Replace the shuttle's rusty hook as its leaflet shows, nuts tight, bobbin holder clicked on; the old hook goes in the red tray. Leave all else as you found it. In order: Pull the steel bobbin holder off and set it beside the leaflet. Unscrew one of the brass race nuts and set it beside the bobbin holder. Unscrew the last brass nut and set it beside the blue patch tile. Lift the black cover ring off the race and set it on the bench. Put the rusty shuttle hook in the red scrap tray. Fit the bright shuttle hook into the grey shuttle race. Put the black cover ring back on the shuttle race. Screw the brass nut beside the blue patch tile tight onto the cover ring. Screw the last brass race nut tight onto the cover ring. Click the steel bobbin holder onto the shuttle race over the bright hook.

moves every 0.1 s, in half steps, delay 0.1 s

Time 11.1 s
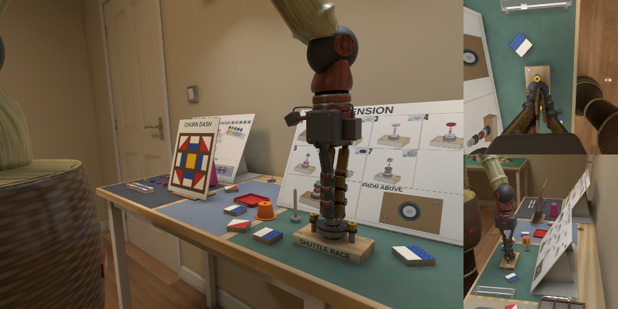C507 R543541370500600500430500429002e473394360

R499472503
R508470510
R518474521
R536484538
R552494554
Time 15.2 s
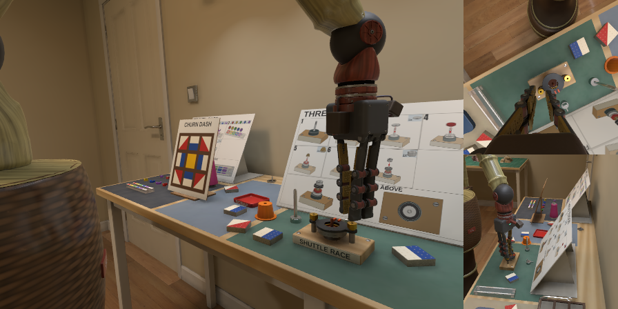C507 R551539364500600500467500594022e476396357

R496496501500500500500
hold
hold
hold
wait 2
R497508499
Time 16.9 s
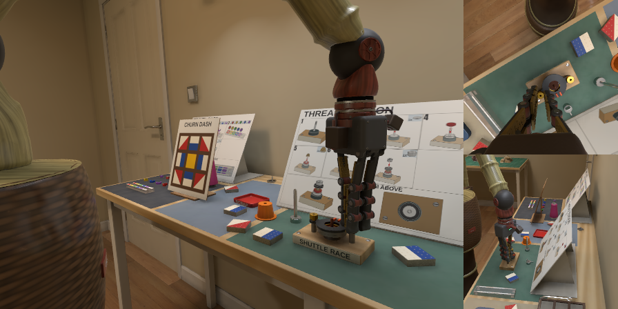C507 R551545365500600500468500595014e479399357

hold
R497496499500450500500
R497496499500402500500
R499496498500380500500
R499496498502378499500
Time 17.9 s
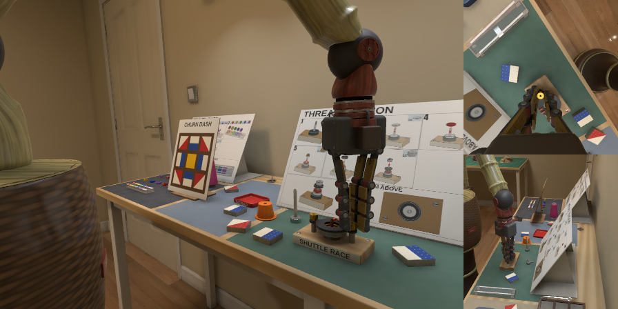C507 R550545365500600500405500469013e478399357

R500496500503376501500
R500496500501378502500
R500496500500378500500
R500496500502378499500
R500496500502378499500
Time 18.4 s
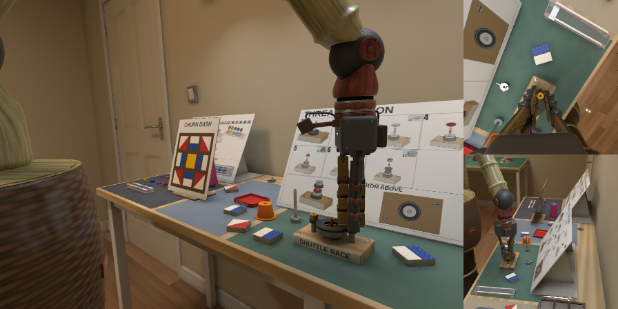C507 R550545364500600500486500401013e478399357

R500496500502380499500
R498496501502380499500
R498496501502378499500
R498496501502378499500
R498496501502378499500
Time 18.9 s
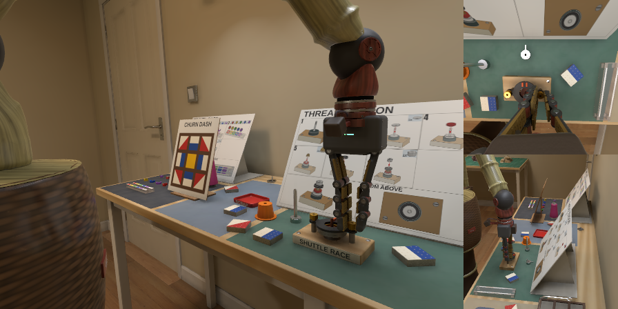C507 R551545364500600500583500444013e478399357

R498496501500378500500
R498496501500378500500
R498496501501380502500
R498496501503380501500
R497496499503378501500
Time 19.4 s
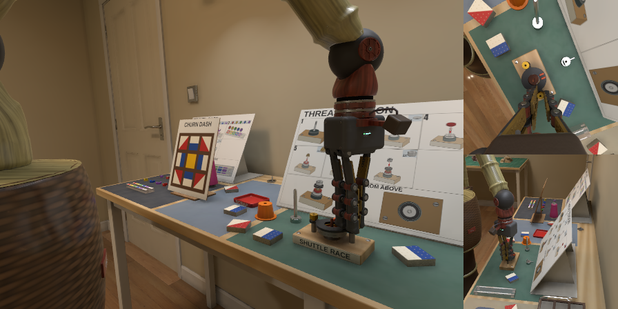C507 R551545365500600500587500549013e478400357

R497496499502378499500
R497496499500386500510
R497496499500422500509
R497496499500470500500
R497496499500538500500
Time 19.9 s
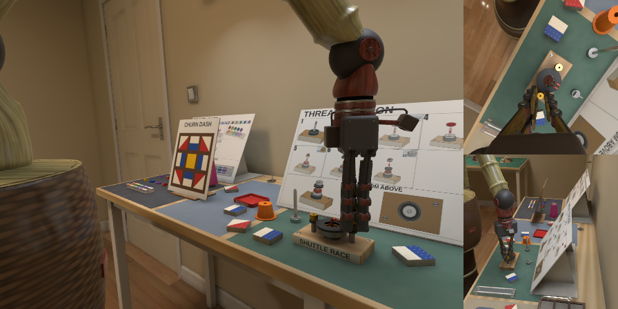C507 R551545365500600500516500599015e478400357

R498496501499592498500
R498496501499618498500
R498496501500622500500
R498498501498624501500
R498498501498624501500
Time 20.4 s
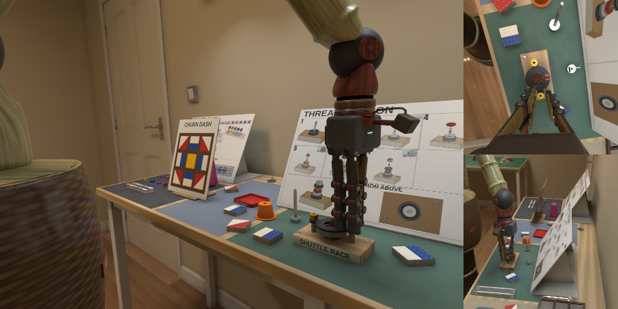C507 R551545365500600500586500551022e478399357

R498498501497622499500
R497496499499622498500
R497496499500622500500
R497496499500622500500
R498498501498622501500
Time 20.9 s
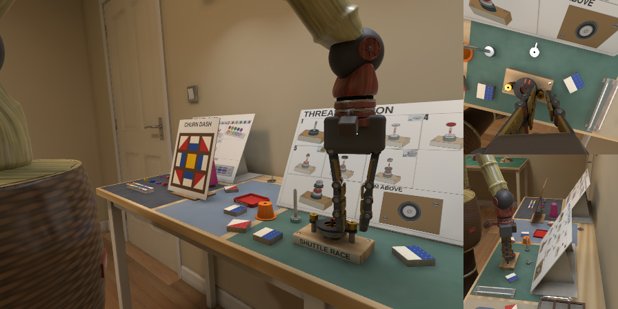C507 R551545364500600500583500444022e478399357

R498498501498622501500
R498496501500622500500
R498496501499622498500
R497496499497622499500
R497498499498622501500
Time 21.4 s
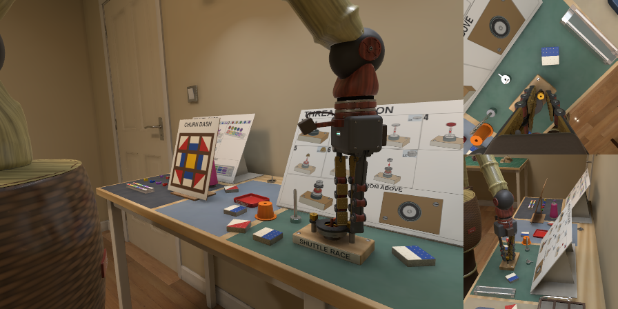C507 R551545365500600500486500401022e478400357

R498498501500624500500
R498498501499624498500
R497496499499622498500
R496496499500622500500
R496496501500622500500
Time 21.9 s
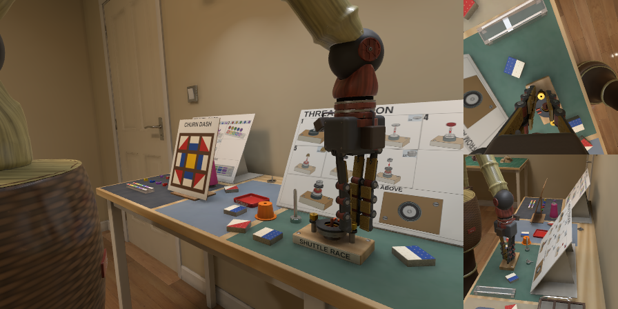C507 R551545364500600500405500470022e478400357

R498496501498622501500
R498496501498622501500
R498498501499622498478
R498498501499622498500
R497496499498614501500
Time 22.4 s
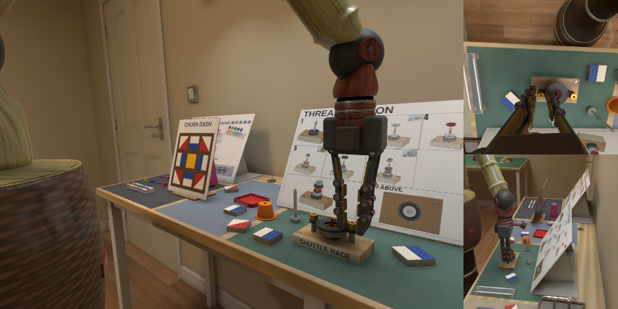C507 R551545365500600500431500572022e478400357

R497496499498574501500
R498498501
hold
hold
hold
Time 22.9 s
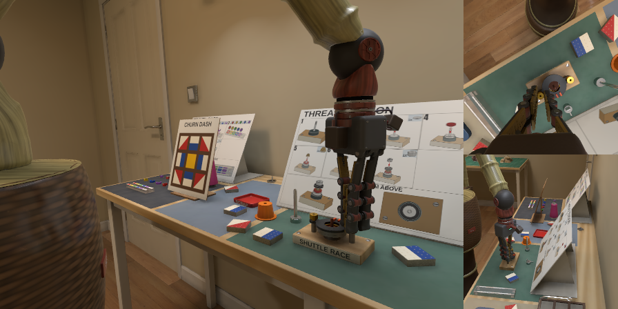C507 R550545365500600500468500595014e478400357

hold
R499498498502450499500
R499496498502402499500
R499496498502380499500
R500496500502378499500
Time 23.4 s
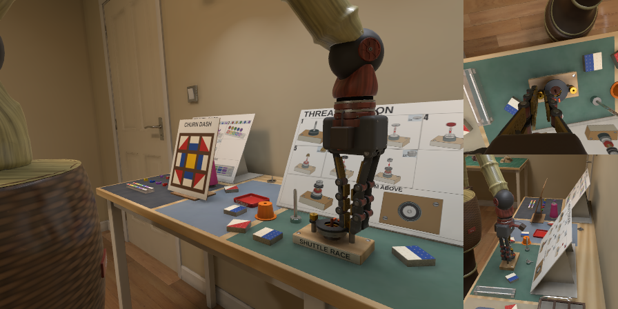C507 R550545365500600500431500572013e478400357

R500496500502376499500
R500496500502376499500
R500496500502376499500
R500496500502376499500
R500496500502376499500
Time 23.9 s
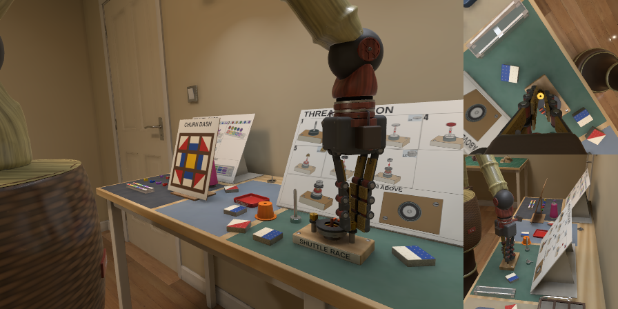C507 R550545364500600500405500469013e478400357

R500496500502376499500
R500496500502378499500
R500496500500378500500
R498496501500378500500
R498496501502378499500
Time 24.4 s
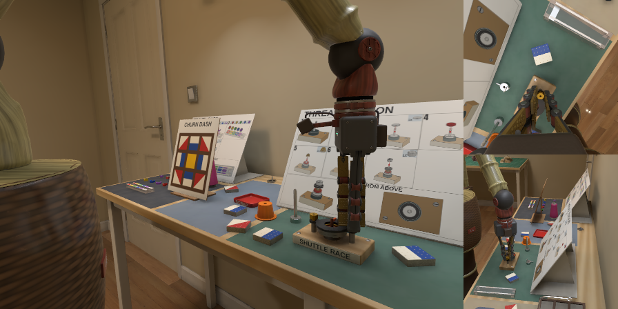C507 R551545364500600500486500401013e478400357

R498496501503380501500
R498496501501380502500
R498496501500378500500
R498496501502378499500
R498496501502378499500
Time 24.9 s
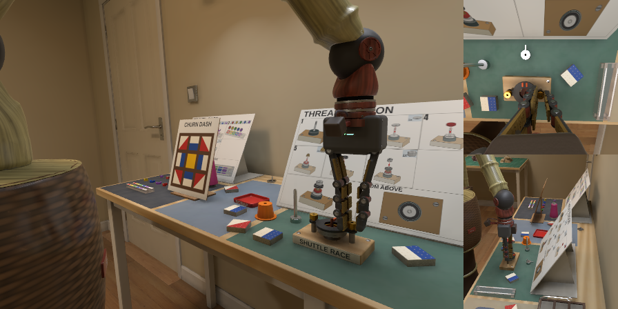C507 R551545365500600500583500444013e478400357

R498496501502378499500
R497496499500378500500
R497496499500380500500
R497496499500380500500
R497496499501378502500
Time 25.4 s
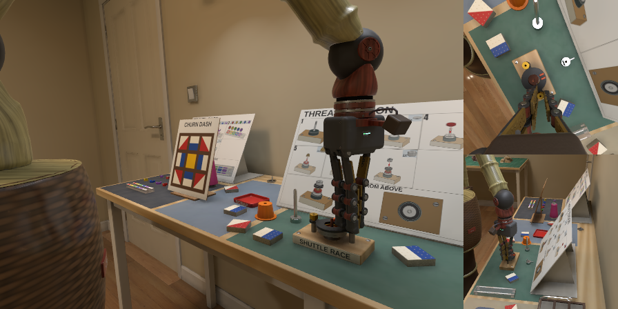C507 R551545365500600500587500549013e478400357

R497496499501378502500
R497496499502386499510
R499496498502422499509
R499496498500472500500
R499496498498538501500
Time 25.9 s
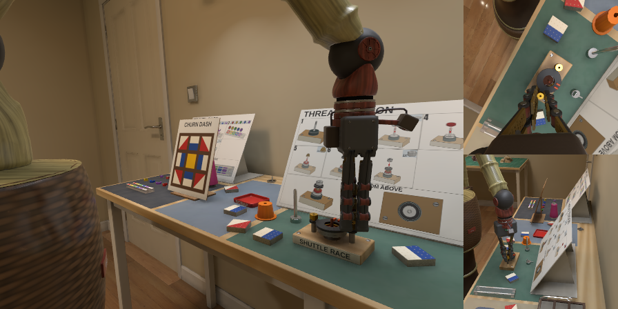C507 R550545365500600500516500599014e478400357

R497496499500592500500
R498496501499618498500
R498496501497622499500
R498496501498622501500
R498498501500622500500
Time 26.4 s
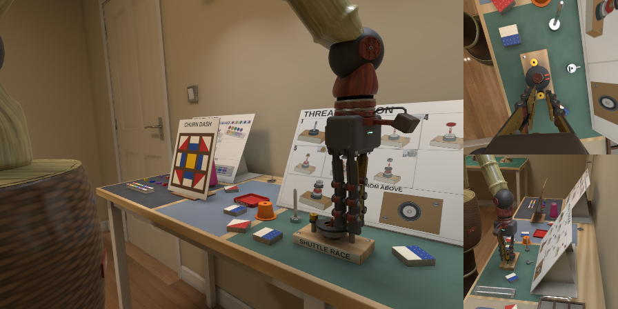C507 R551544364500600500586500551023e478400357

R498498501499622498500
R497496499498622501500
R498496501498622501500
R498496501500624500500
R496498501499624498500
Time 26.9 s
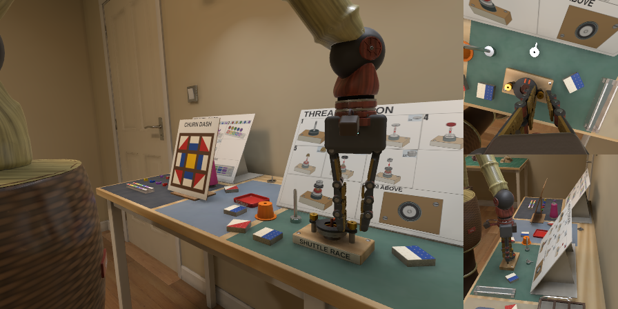C507 R551545365500600500583500445023e478400357

R497496499497622499500
R497496499498622501500
R498496501500622500500
R498496501500622500500
R498496501499622498500
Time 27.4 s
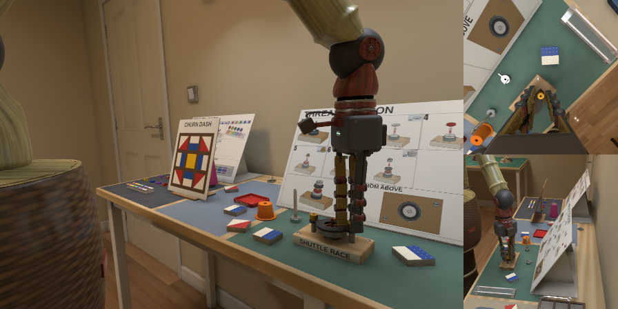C507 R551545365500600500486500401023e478400357

R498496501497622499500
R497498499498622501500
R497498499500622500500
R498496501499622498500
R498496501499622498500
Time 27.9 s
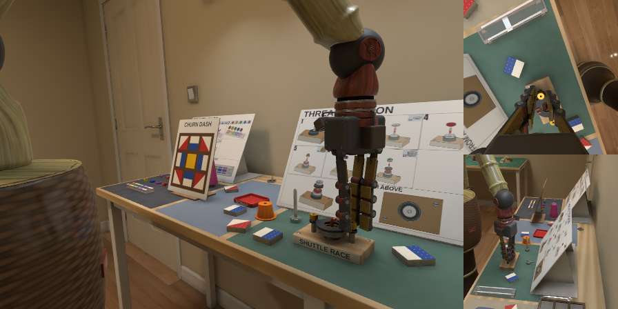C507 R551545364500600500405500469023e478400357

R498496501500622500500
R497496499500624500500
R498496501498624501478
R498496501497622499500
R498498501497614499500
